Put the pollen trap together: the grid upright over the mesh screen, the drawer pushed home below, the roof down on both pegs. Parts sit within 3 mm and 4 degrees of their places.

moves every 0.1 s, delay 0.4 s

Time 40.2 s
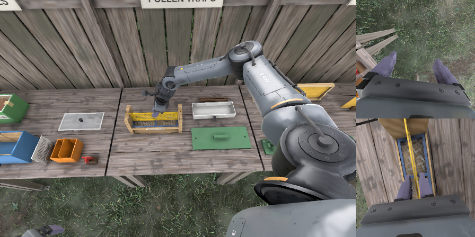C559 R466686371462593499497500600022e554583355 L384680227500600500449500414094e461639194 E441559

R513476502500506499500
R519474502500512499500
R527477502500516499500
R534482502500519499516
R538487503499519499500
R542492504499519499500
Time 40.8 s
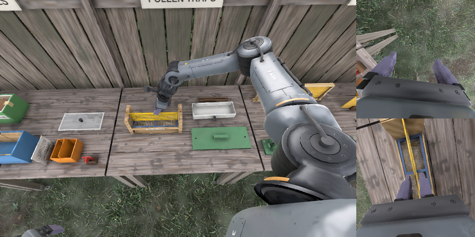C559 R471677371463593502506500600022e562578356 L384680227500600500449500414094e461639194 E441559

R543497504499519499500
R544500504499519499500
R543503504500519499500
R543507504500519498500
R542511504499518499500
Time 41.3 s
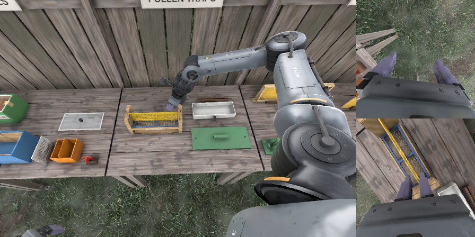C559 R493671373468594514541500591030e582573353 L384680227500600500449500414094e461639194 E441559

R541514504499518499500
R540517504499519499500
R538520503499519499500
R538523503499519499500
R537524504499519499500
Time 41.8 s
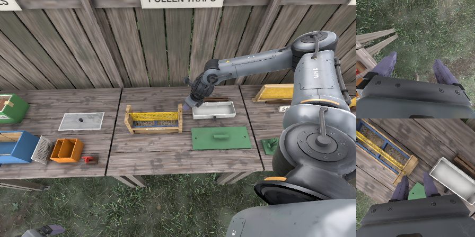C559 R517675376477594523571500571038e596570347 L384680227500600500449500414094e461639195 E441559

R537525505499519500500
R537526504499519500500
R538526504499519499500
R535524504500518500500
R531521504500515500500
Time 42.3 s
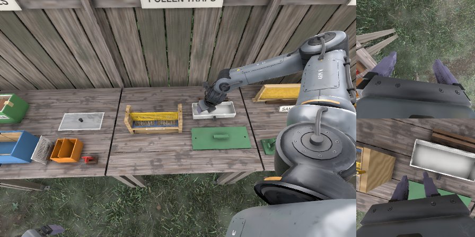C559 R537687378487595528592500540038e600569345 L384680227500600500449500414094e461639194 E441559

R525517503499512499500
R515510502499508500500
R507505500500504500500
R504502500
R501501500500501500500
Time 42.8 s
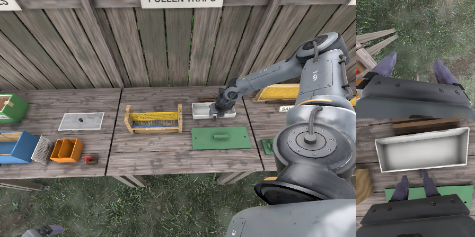C559 R555700380497596529599500510038e599571346 L384680227500600500449500414094e461639194 E441559

hold
hold
R500505500
R500512500
R500521499
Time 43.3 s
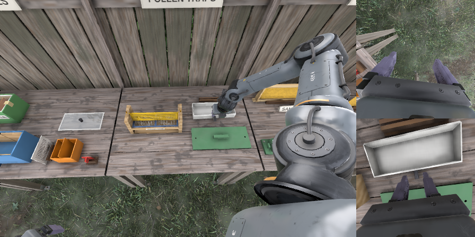C559 R558701380498596529600500506038e599571346 L384680227500600500449500414094e461639194 E441559

R500526500
R500524500
R500519500
R501514500
R500510500
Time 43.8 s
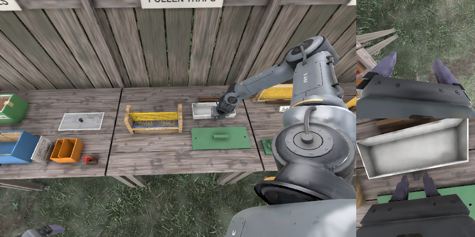C559 R558710380498596529600500506038e594576348 L384680227500600500449500414094e461639194 E441559

hold
hold
R500500500500500500462
R500500500
hold
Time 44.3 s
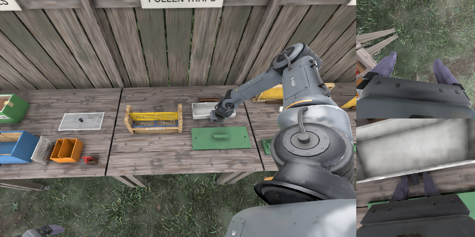C559 R558717380498596529600500506038e589581349 L384680227500600500449500414094e461639194 E441559

hold
hold
hold
hold
hold
R500492499
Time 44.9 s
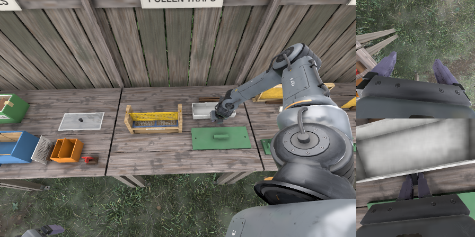C559 R558717380498596529600500506014e589581349 L384680227500600500449500414094e461639194 E441559

R500483494500501500500
R499476480
R498473464500502500500
R496478453
R494485448
R492490447
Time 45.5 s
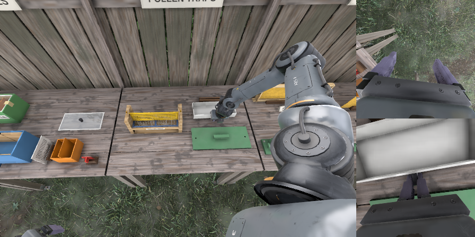C559 R558712378499596529600500505013e594576348 L384680227500600500449500414094e461639195 E441559

R490493447500499500500
R487495447
R483497448500499500500
R476499451
R470500455500499500500e464529510
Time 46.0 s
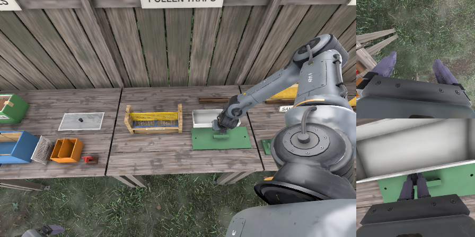C559 R555702351499596529600500503013e598573346 L384680226500600500449500414094e461639194 E441559

R460501464e451533512
R452501476501499500500
R447501486501499500500
R445501494
R445502500
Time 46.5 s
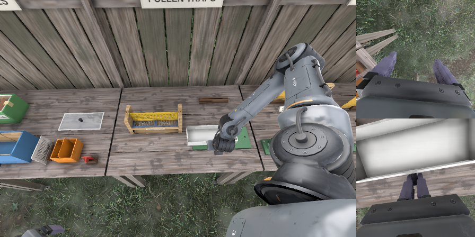C559 R542702324499596528600500505013e583586351 L384680226500600500449500414094e461639194 E441559

R445504502
R444506502e451513491
R445509501500501500500e452510489
R446511502
R447513503501501500500
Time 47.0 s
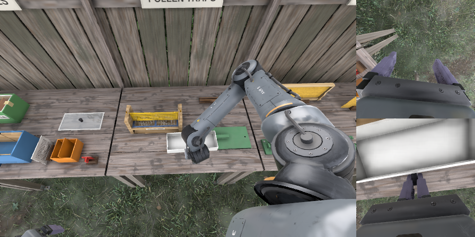C559 R513703319498596529600500506013e553600350 L384680227500600500449500414094e461639194 E441559

R448514505
R451515506501501501500
R462512507
R476509505
R488505503
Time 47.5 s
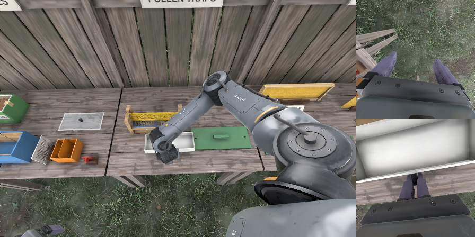C559 R483709320500596528600499504013e530606342 L384680227500600500449500414094e461639194 E441559

R496501502
R499500501
hold
R500499500
hold
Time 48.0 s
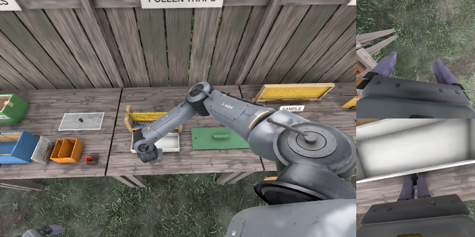C559 R468715322499596528600500504013e522608336 L384680226500600500449500414094e461639194 E441559

R500499501
hold
hold
R500499501
hold
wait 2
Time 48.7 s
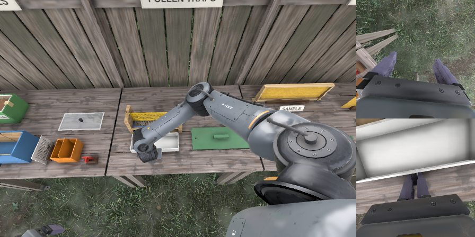C559 R468714322499596529600500504013e521608336 L384680227500600500449500414094e461639195 E441559

R500500506
R499500512
R499499514501501500500
R500499512
R500499511
R499499514
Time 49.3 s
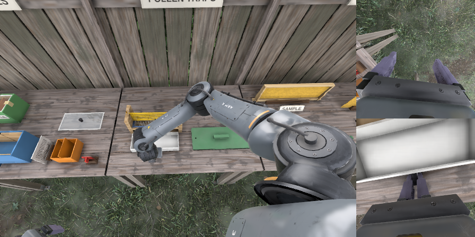C559 R468715324499596529600500504013e522608337 L384680226500600500449500414094e461639195 E441559

R499499522
R499499529
R499499533
R499499533
R499499529
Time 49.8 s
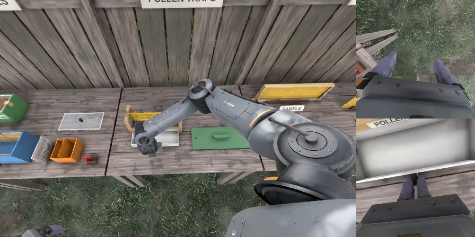C559 R467715333499596529600500503013e524606339 L384680226500600500449500414094e461639195 E441559

R499499522
R499500515e499495502
R500500510
R500499508
R500499506
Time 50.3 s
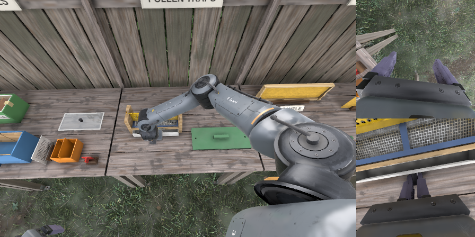C559 R467714349499596529600500503013e526604341 L384680227500600500449500414094e461639194 E441559

R500499504
hold
hold
R500500501500500500519
hold
